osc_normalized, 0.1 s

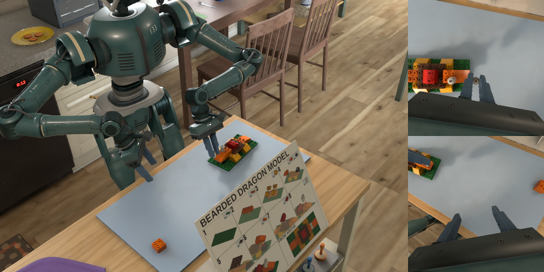R 443 -182 122, 28 35 -89, 78 -63 0, 71. L 467 56 83, 40 2 -92, 7 -100 1, 14. Base. Camera 1428 -639 1088, -65 44 -62, 59 81 -4

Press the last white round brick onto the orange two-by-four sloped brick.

[0.000, 0.000, 0.000, 0.000, 0.000, 0.000, -0.28, 0.002, 0.086, 0.055, 0.003, -0.002, 0.082, 1.00, 0.000, 0.000, 0.000]
